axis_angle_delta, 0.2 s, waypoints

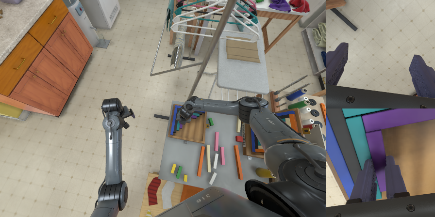R 388 -258 927, 0 0 -100, -57 -82 0, 18. L 502 99 1129, 0 0 -100, 0 100 0, 94. Base. Camera 211 -23 1863, 33 -15 -93, -41 -91 0

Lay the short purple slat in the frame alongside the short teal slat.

right position: 0.0 0.0 0.0; gripper: 3.0
left position: 0.0 0.0 0.0
base: 0.0 0.0 0.0
